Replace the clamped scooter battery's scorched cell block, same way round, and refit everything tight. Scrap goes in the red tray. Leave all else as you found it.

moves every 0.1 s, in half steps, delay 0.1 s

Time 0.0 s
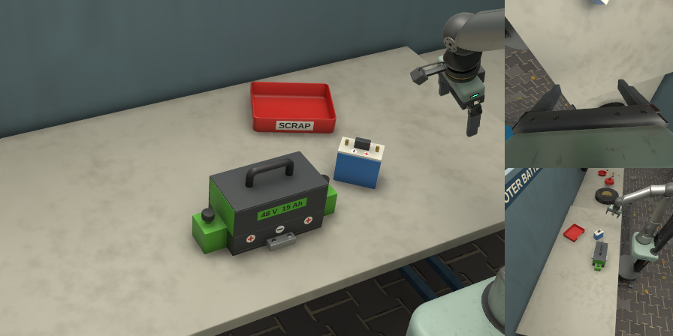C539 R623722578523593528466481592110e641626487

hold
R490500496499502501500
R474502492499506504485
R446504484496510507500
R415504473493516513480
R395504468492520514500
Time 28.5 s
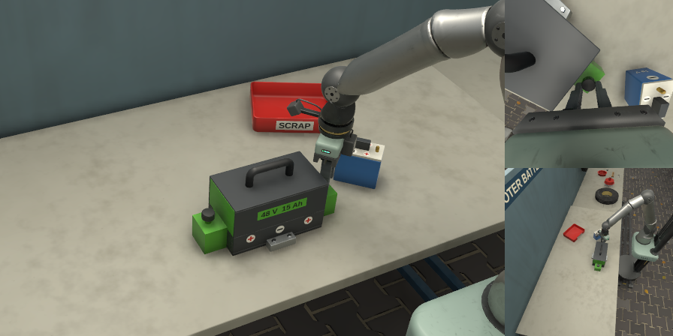C539 R556754556500600500514500599024e614638516

R499500504500384500500
R496500504500384500495
R496500504500384500500e512506520
R496500501500382500500
R496500501500392500500
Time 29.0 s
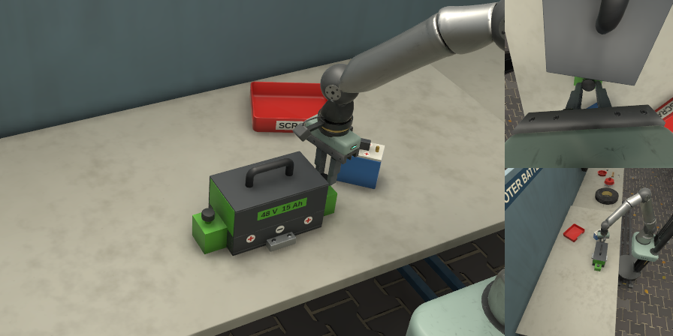C539 R556754557500600500418500557024e618640522

R497500500500434500500
R499500499500476500500
hold
hold
R503500497500550500510
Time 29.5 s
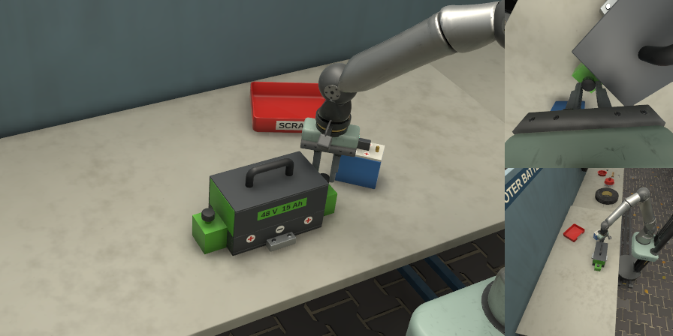C539 R555754558500600500402500518024e619641524

R506500497500600500506
R506500494500616500500
R504500496499618501500
R501500496499616501500
R501500496500616500500
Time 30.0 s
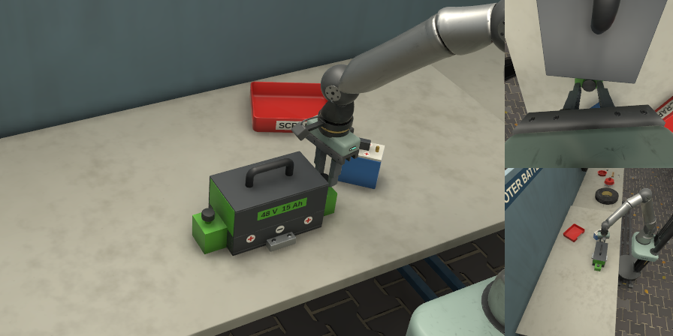C539 R556754557499600500456500590030e615639518

R501500493499616499500
R500500494499608499500
R500500497500568500500
R500500500500516500490
R501498504500454500500
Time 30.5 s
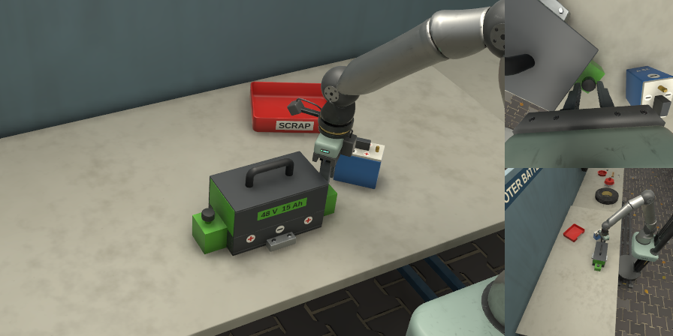C539 R556754555500600500539500592030e612638513

R499500504500404500500
R499500504500386500500
R497500506500384500495
R496500504501382501500
R494500503501384501500
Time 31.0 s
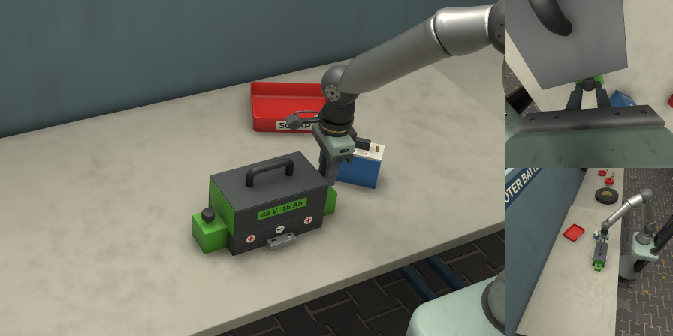C539 R556754557500600500450500587024e616639520

R496500501500384500500
R494500500500392500500
R496500499500434500500
R499500499499484501510
R503500497499546501507
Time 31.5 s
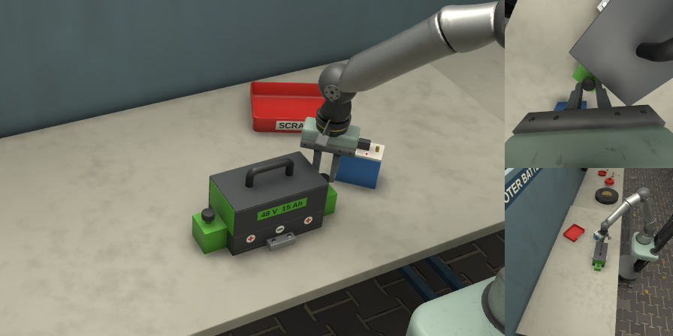C539 R555754558500600500402500520029e619641524

R506500497500594500500
R504500496500614500500
R504500496500616500500
R504500496500616500500
R503500494500616500500
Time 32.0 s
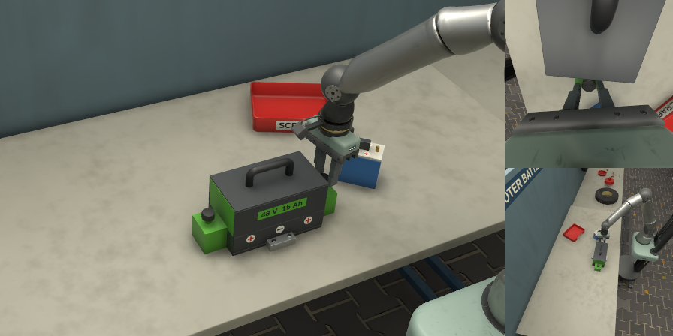C539 R556754557499600500456499590031e615638517

R500500494497616500500
R498500493497608500500
R500500497500566500500
R500500500500514500490
R500500503500454500500
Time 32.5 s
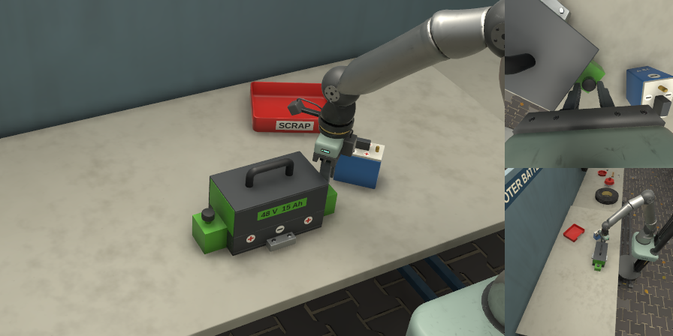C539 R556754555499600500538500592028e613638514

R499500504500406500494
R499500504500388500500
R497500506501384501500
R496500504501382501500
R494500503501382501500
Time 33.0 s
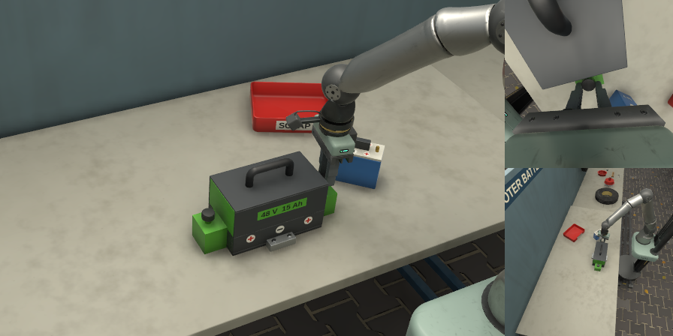C539 R556754557500600500450500587024e617639520

R494500503501384501500
R494500500501392501500
R496500499501434501500
R499500499500486500510
R503500497499546501507
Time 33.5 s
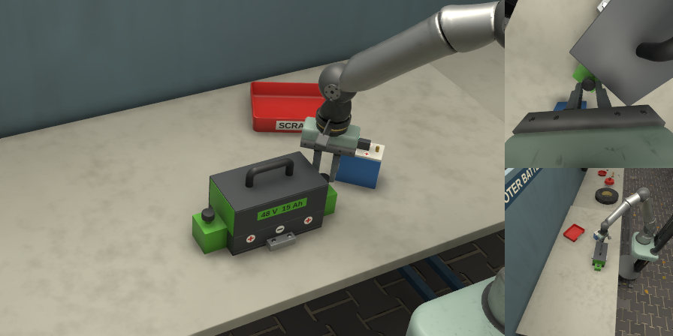C539 R555754558500600500402500520025e619641525

R506500497500594503500
R506500497500614500500
R504500496499616499500
R501500496500616500500
R501500493500616500500
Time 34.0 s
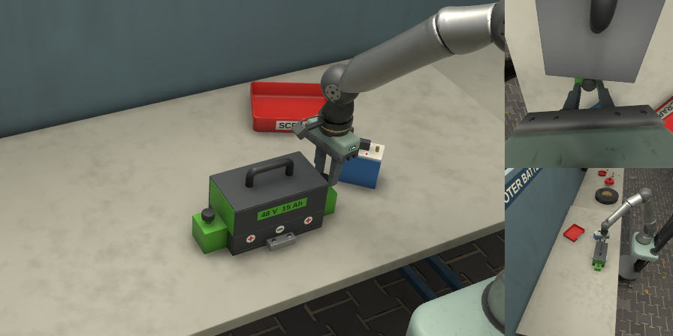C539 R556754557500600500457500590031e615639518

R501500493500616500500
R500500494500608500500
R499500496500566500500
R500500500500514500469
R500500503500454500500
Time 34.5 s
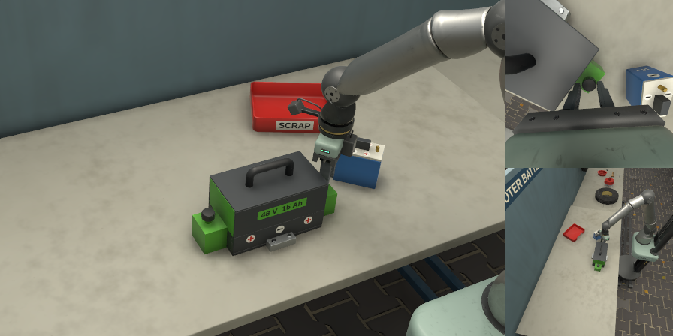C539 R556754555500600500539500592031e613638513

R501500504500406500500
R500500506500386500500
R499500504500382500500
R496500504500382500500
R496500504500384500500
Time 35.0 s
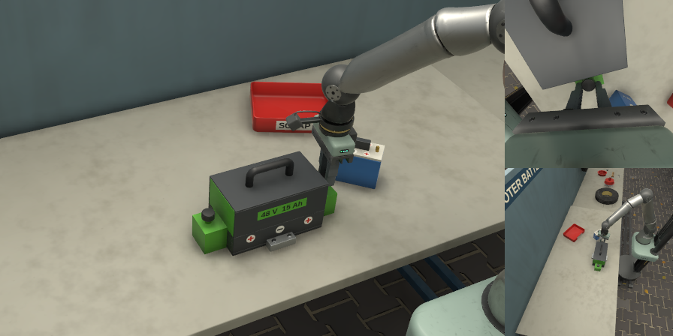C539 R556754557500600500450500586024e617639520

R494500503500384500500
R496500501500392500500
R497498500500434500500
R499496499500478500500
R500494500
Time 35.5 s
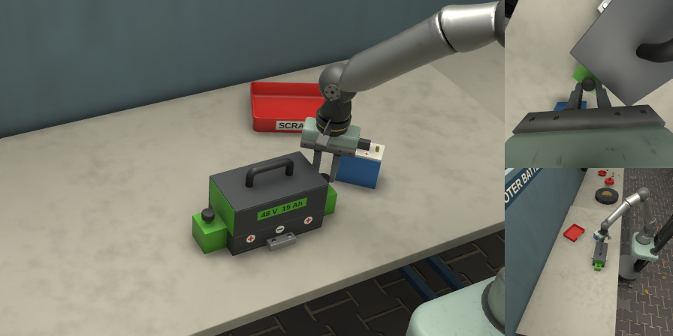C539 R555753558500600500402500519024e620641525

R500494500
R500496500
hold
hold
R500482500501500501500
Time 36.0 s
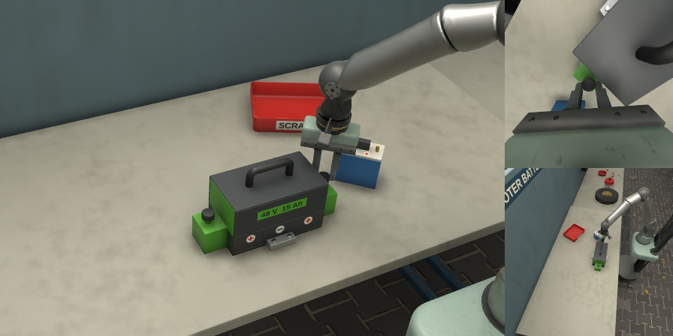C539 R555753557500600500402500519024e620640524

R500460500503498503500
R497428500509492505500
R490402502516488510500
R482386496520484511500
R470386491520484511500
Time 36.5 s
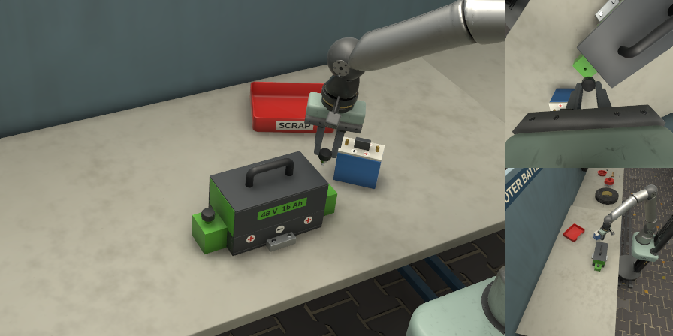C539 R553731557493599511401491510024e627633510

R453400480520484511500
R439418471521484509500
R424448466520486508500
R416476461519488510500
R406502457520486508500
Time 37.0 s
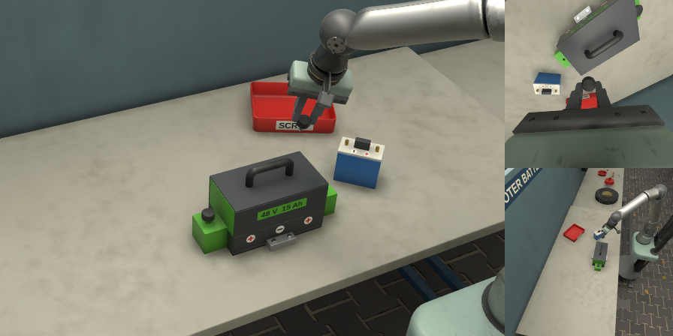C539 R535712549481594528402482493024e627630501

R397520451523484508500
R393532450524484509500
R394536448526484508500
R394538448526484508500
R394538448527486507500
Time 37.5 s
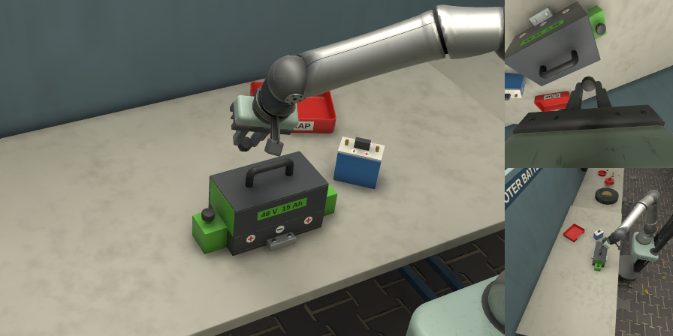C539 R506720535470584544406480474024e608637505

R394536448527486507500
R396538450527486507500
R397542451528488505500
R400548451528488505500
R404560455528488505500
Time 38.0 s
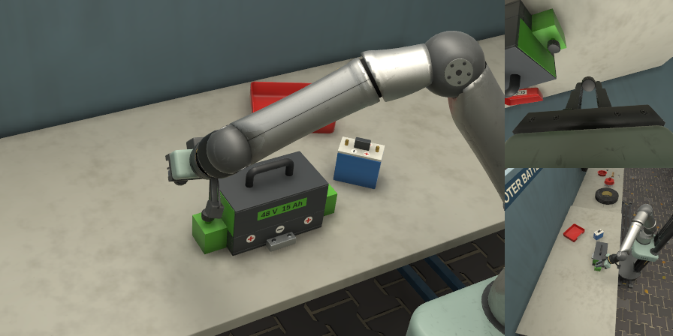C539 R477731521459569560411484458024e581652499

R413570461530488504500
R427584466530490504500
R442596474530490504500
R460602484528490502500
R476596493527492501500
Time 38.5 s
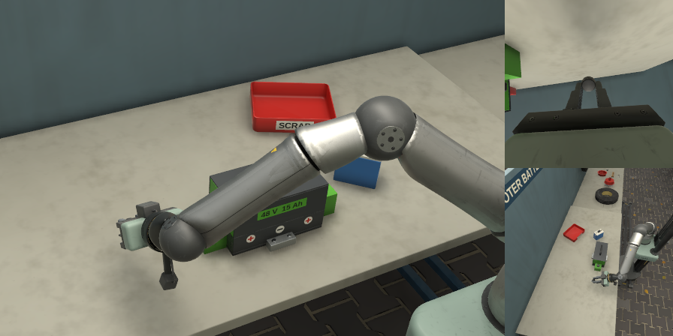C539 R458755512451550572416495446024e560676487

R490572499518496501500
R499548501508498500500
R501526504
R500514503
R501508501
